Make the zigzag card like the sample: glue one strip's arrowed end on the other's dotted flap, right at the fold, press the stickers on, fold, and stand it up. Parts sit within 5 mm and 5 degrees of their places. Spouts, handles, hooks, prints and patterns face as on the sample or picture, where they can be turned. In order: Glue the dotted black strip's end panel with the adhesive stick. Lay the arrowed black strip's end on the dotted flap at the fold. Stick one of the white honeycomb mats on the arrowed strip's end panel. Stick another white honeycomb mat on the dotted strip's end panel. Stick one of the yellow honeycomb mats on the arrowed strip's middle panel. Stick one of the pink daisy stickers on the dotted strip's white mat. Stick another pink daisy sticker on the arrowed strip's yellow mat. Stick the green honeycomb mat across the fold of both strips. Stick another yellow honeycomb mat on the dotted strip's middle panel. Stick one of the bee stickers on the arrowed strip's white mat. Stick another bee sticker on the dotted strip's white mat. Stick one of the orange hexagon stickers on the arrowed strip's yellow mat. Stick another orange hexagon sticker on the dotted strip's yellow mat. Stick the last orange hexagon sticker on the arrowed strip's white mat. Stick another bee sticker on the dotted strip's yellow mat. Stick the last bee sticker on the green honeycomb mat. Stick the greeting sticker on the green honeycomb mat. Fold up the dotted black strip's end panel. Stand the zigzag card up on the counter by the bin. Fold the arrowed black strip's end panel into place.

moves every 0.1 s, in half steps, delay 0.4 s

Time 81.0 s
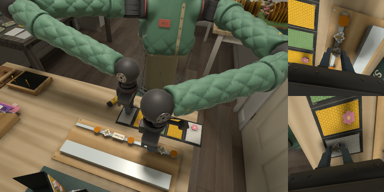C547 R488644362500600500471500404028e381557421 L511637318500600500470499405028e626578371

hold
hold
R502502501
R502510501
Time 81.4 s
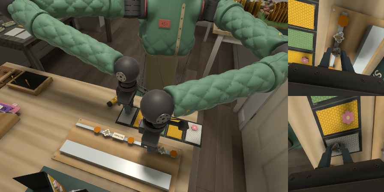C547 R488643362500600500471500404028e381557421 L511637318500600500470500405028e626577371

R501514503
R501512503
R501510503
hold
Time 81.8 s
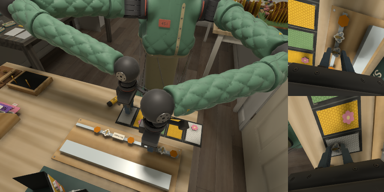C547 R488644362500600500471500404028e381557421 L511637318500600500470500405028e626577371

hold
R501508503
R501496503
R501486503
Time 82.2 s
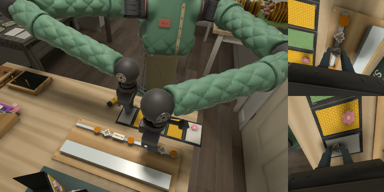C547 R488644362500600500471500404028e381558421 L511637318500600500470499405028e626577371

R503484503
hold
R503494503
hold
hold
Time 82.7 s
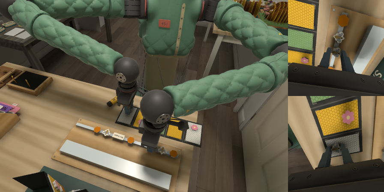C547 R488643362500600500471500404028e381557421 L510638318500600500470500405028e626577371

R502504501
R502510501e507504490
R501512503
R501510503
R501510503
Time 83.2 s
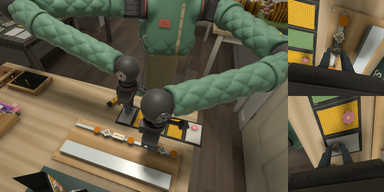C547 R488643362500600500471500404028e381557421 L511637318500600500470500405028e626577371

hold
hold
hold
hold
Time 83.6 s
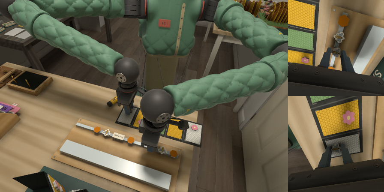C547 R488644362500600500471500404028e381557421 L511637318500600499470499405028e626577371

R501508503
R501496503
R501486503
R503484503
R503488503
hold
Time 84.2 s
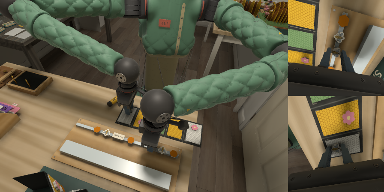C547 R488644362500600500471500404028e381557421 L511638318500600500470500405028e626578371

hold
R501502503
R501510503
R502514501
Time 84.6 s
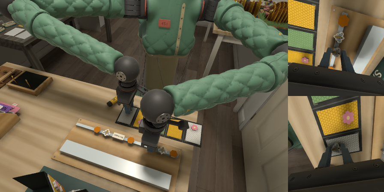C547 R488642362500600500471500404028e381557421 L511637318500600500470499405028e626577371

R504512502
R502510501
hold
hold
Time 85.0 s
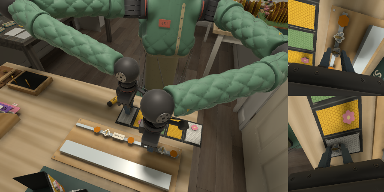C547 R488644362500600500471500404028e381557421 L510637318500600500470500405028e626577371

hold
hold
R501506503
R501496503
R502486501
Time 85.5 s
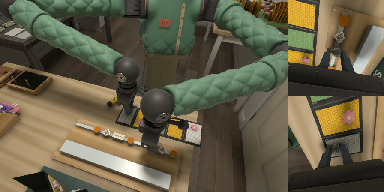C547 R488644362500600500471500404028e381558421 L511637318500600500470499405028e626577371

R504484502
R503488503
hold
hold
R501484503e503494497
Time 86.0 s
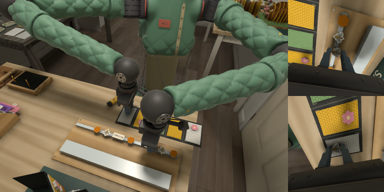C547 R488643362500600500471500404028e381557421 L511638317500600500470500405028e626577371

R499474502
R501482503
R501502503
R502516501
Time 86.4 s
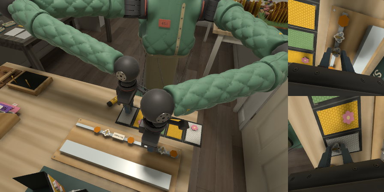C547 R488642362500600500471500404028e381556422 L511637318500600500470500405028e626577371

R502520501
R502518501
R501512503
R503508503
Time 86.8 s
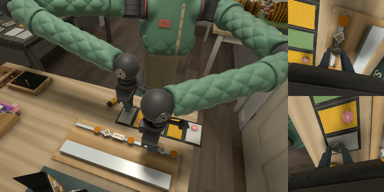C547 R487641362500600500471500404028e380556422 L511637318500600500470499405028e626577371

R503508503
hold
hold
R501496503
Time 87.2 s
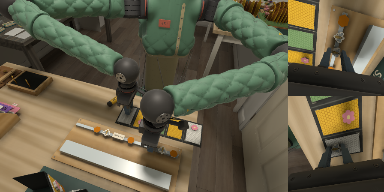C547 R487644362500600500471500404028e381557421 L511637318500600500470499405028e626577371

R501484503
R503484503
R503488503
hold
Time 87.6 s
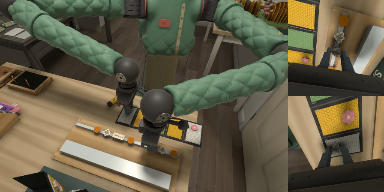C547 R487644362500600500471500404028e381558421 L510638318500600500470500405028e626578371

hold
hold
R501504503500500500510 L524496509
R501506503500500500507e506504492 L550492516
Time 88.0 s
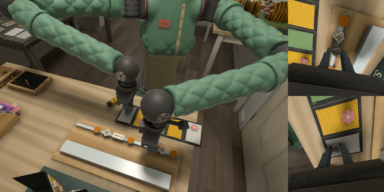C547 R487642362500600500471500404028e380557422 L511637318500600500470499405028e626577371

R504494502 L567492522
R505478498 L572494524e560506514
R505466476 L576498526e559502516
R506462448500500500503 L576498526
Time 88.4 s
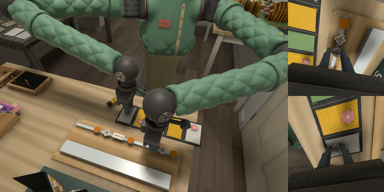C547 R487644362500600500471500404038e380557421 L515637319500600499470499405028e631577372

R511474419 L576500526
R513486400e552498445 L577498524
R514496392e561500438 L577504524
R515498395499502502500e561508440 L571508524500498500500
